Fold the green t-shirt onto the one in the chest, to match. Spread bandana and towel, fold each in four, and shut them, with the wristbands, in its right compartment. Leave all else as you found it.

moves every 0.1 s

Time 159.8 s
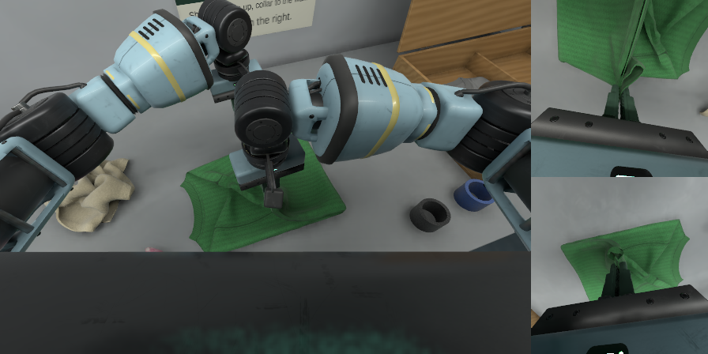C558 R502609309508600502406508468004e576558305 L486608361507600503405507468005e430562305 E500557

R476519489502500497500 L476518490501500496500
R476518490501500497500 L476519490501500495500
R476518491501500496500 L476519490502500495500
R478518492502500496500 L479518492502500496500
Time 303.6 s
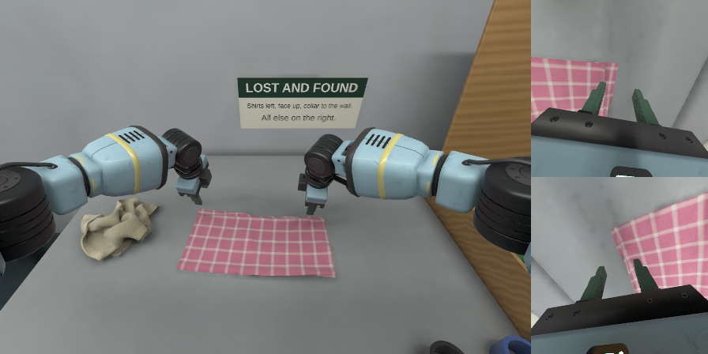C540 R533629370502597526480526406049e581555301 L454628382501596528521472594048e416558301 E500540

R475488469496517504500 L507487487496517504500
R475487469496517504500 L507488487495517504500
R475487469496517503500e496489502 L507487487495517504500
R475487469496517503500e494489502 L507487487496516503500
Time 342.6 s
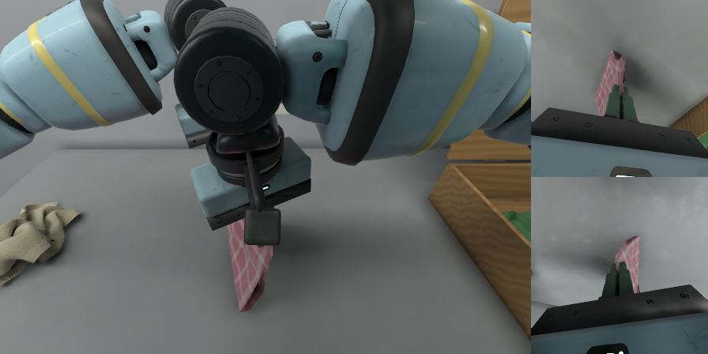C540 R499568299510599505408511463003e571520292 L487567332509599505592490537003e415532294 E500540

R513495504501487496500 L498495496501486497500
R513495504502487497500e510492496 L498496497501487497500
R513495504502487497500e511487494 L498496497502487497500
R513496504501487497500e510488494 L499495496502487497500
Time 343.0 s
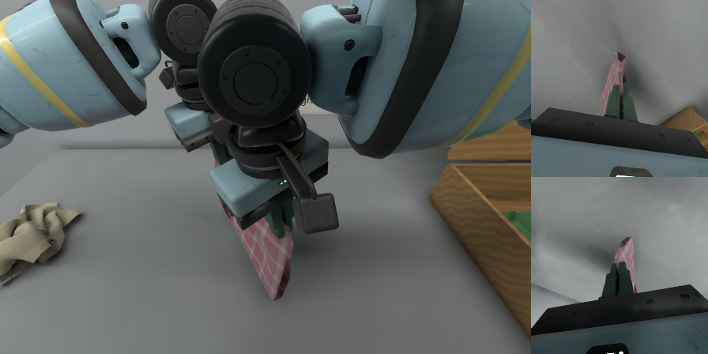C540 R506566301513599510419517443003e575516290 L486564330513599510581484557003e411532292 E500540

R512495504501487497500 L498495496501487497500
R512495504502487497500 L498496496501487497500
R511497506503486497500 L500497495503486497500
R510498508503485498500 L502497493504486498500
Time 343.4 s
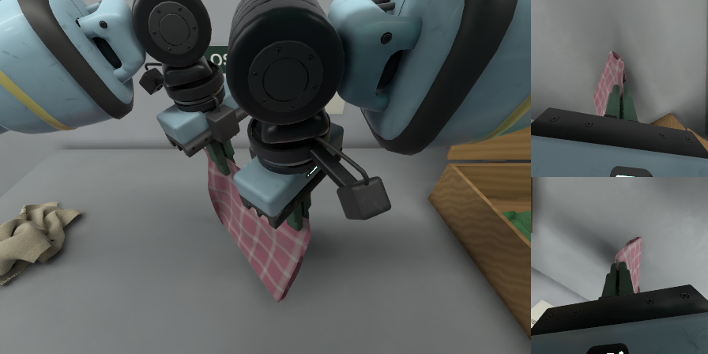C540 R511564303515598516433522429003e580515289 L485563328515598516567478571003e408531291 E500540

R509498509503485498500 L502498492504486499500
R508498509504486498500 L502498492503485499500
R508499508504486498500 L502498492503485498500
R508498508504486499500 L501498492504486498500e498494498
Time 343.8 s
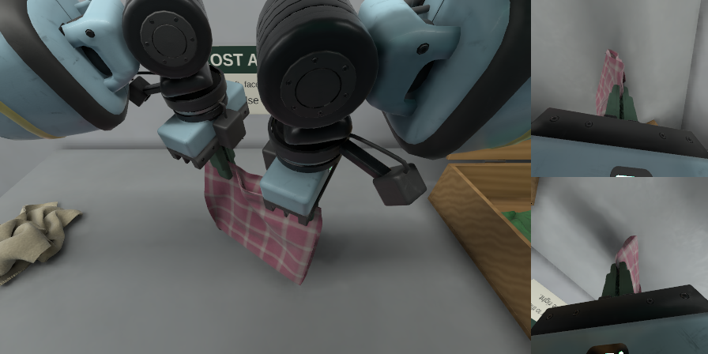C540 R515563307513596523449527418003e584516288 L486562325513596523551474582003e407530291 E500540

R508498509504485499500 L501499491504486499500e499492498
R508498509503485498500 L502499491503485499500
R508499508503486498500 L502498492503485499500
R508499508504486499500 L501498492504485499500
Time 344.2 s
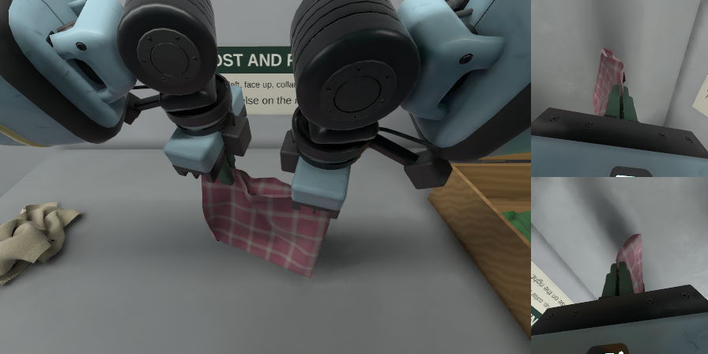C540 R519563311509594532471533410003e590517286 L487561321508594532529467590003e408527290 E500540

R508498508504485499500 L501498491504486498500
R508498508503485498500e514500494 L502498491503486498500
R508498508503486498500 L501498492503485499500
R507498508504487499500 L501499492504486499500
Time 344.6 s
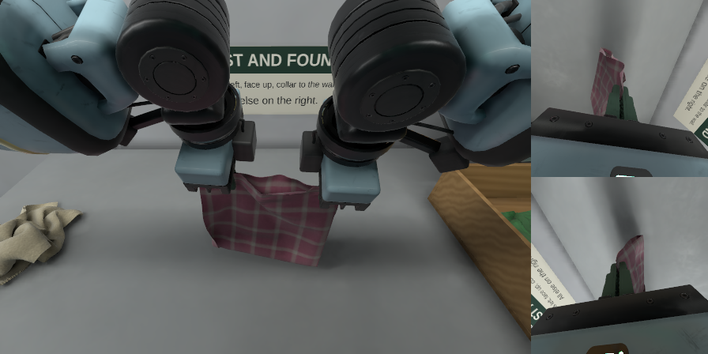C540 R523562314503592538492538408003e597518284 L487560317502592538508462592003e410525291 E500540

R504500505503491499500 L501500495502492499500
hold
L499499500500499500500
L499500500
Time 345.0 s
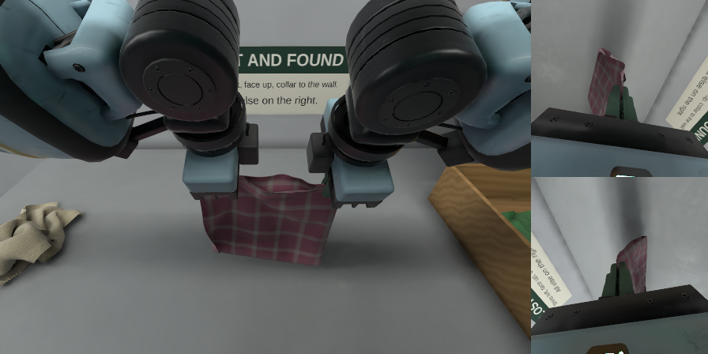C540 R524562316501591541500541409003e599519283 L487560316500592540501460592003e411524291 E500540

hold
hold
R500499500 L500499500
R500495500e500504502 L500495500e501501501
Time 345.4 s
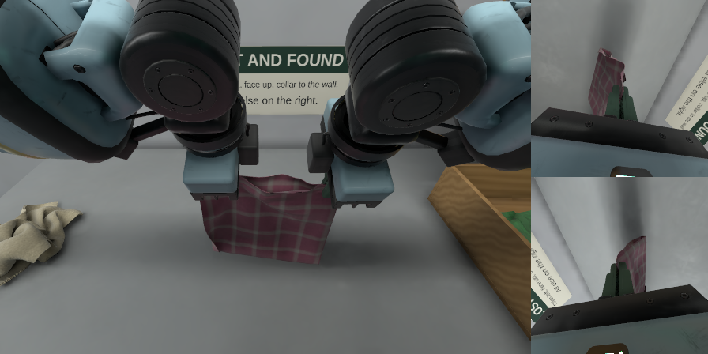C540 R524562316501591541500541409003e599519283 L487560316500592540500460592003e411524291 E500540

R500488500e499506504 L500488500501500500500e502501502
R500480500e497503505 L500481500e504498502
R499474500501500500500e497496503 L500475500e504491501
R499472500e496492502 L500472500e504487499
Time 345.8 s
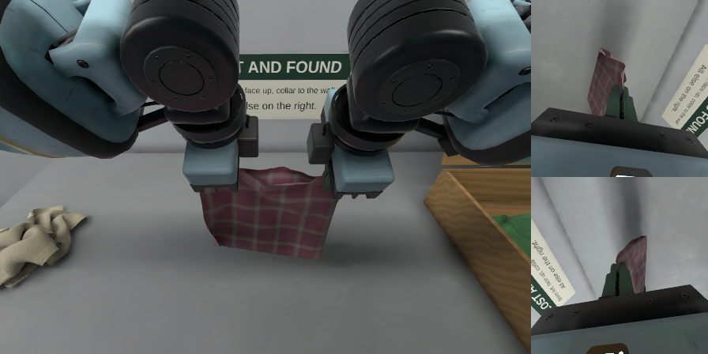C540 R524560317501591541500541409003e598524286 L487559317500591541500459591003e412528293 E500540

R500474499e497490500 L500474499501500500500e504486498
R500479499e498489498 L500479499e502487497
R500480500501500500500e499487497 L500480500e502486496
R500478500e499485496 L500479500e502483495
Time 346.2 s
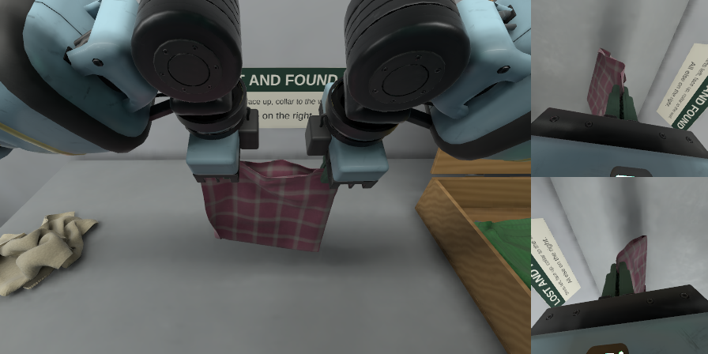C540 R524560322501591542500542409003e596531290 L487558322500591542500458591003e414533296 E500540

R500480500e498487496 L500481500e502485495
R499483500e498489496 L500483500e502487494
R499485500e498490494 L500484500e502488493
R500489501499500500500e498492492 L500490501499500500500e501490491
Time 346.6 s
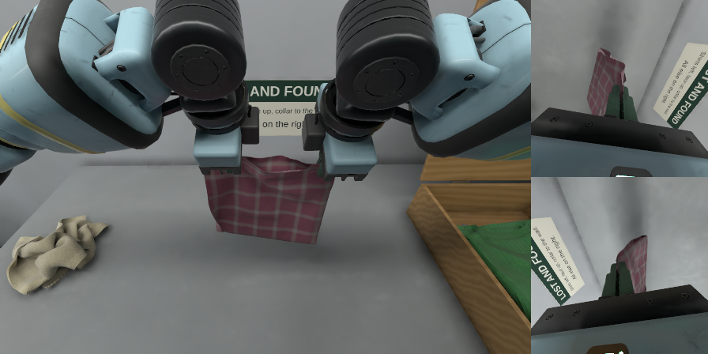C540 R524562327501591542500542409003e595536294 L487561328500591542500458591003e415538300 E500540

R500498502498500500500e498502496 L500499501e502500495
R500504501e498508500 L500504501499500500500e502507499
R501505500499500500500
hold
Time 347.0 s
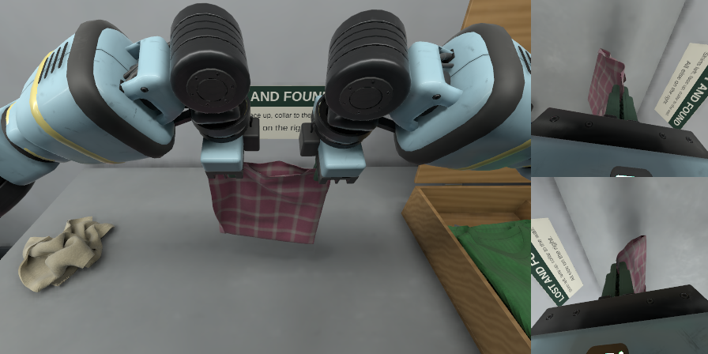C540 R524567331501592540500540408003e595542296 L487566331500592540501460592003e415543301 E500540

hold
hold
hold
hold
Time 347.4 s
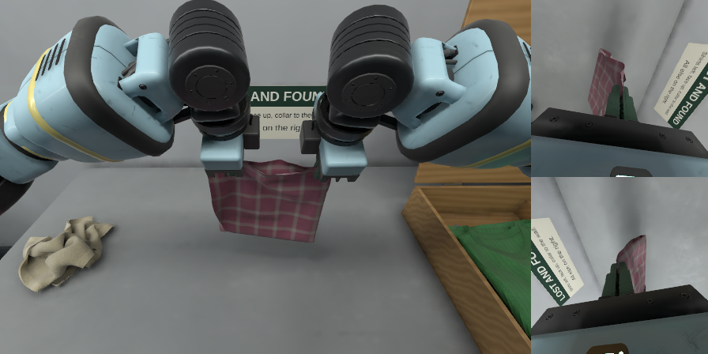C540 R524567331501591540500540409003e595542297 L487565331500591541501459591003e415543302 E500540

hold
hold
hold
hold
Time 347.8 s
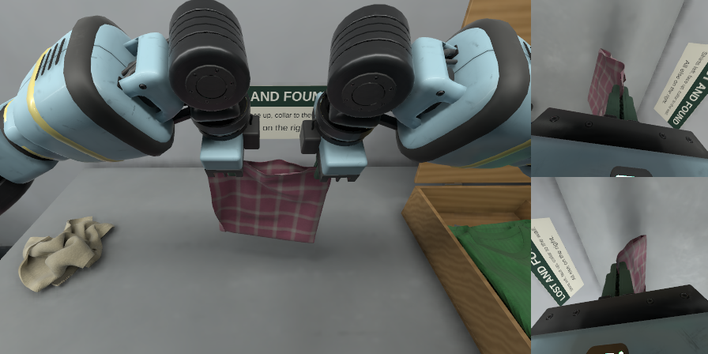C540 R524567331501591540500540409003e595542297 L487565331500591541501459591003e415543301 E500540

B500498500
B500496500
B500494499
B501492499
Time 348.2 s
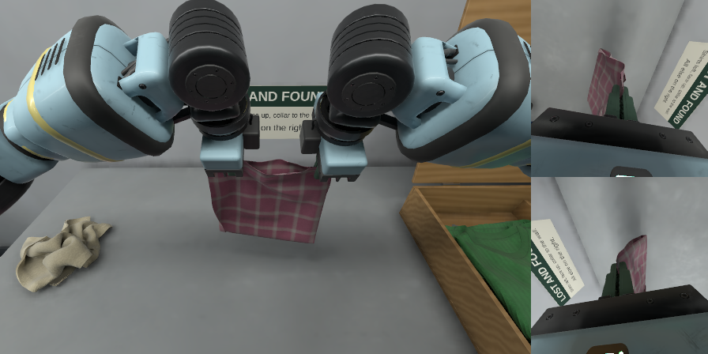C540 R524567331501591540500540409003e594542297 L487565331500591541501459591003e415543301 E500540

B501490499
R500500501 B501489499
B501487498
B501485498
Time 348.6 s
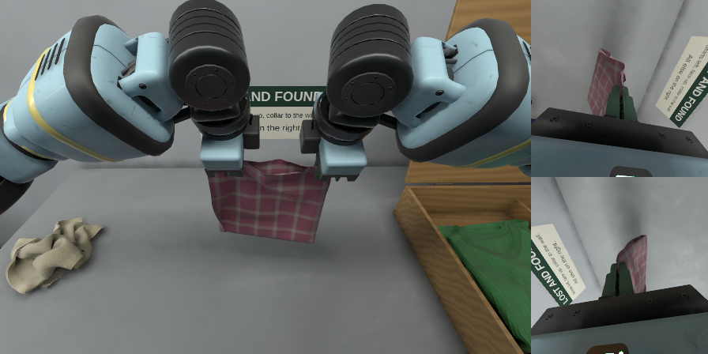C540 R524567331501591540500540409003e595542296 L487565331500591541501459591003e415543301 E500540

B501483498
B501482498
B501480498
B501478498
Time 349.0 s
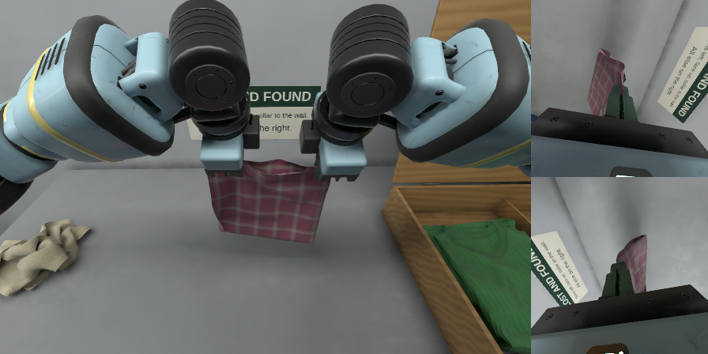C540 R524567331501591540500540409003e595542296 L487565331500591541501459591003e415543301 E500540

B502477498
B502476497
B502474497
B502472497
